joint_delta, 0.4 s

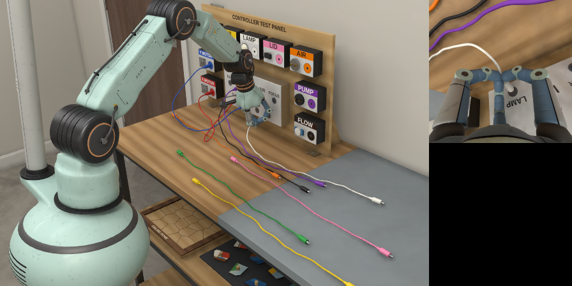R joints -14 46 78 -10 33 -7, 642 145 71, 29 0 -96, 84 47 26, 0, tips 0 -6 132, 8 6 132, -8 1 132. Torso joints 290. Base. Camera -428 -1063 828, 53 72 -45, 79 -62 -7

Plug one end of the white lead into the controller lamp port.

R503512479504508493500t500508493i489492491m512496492
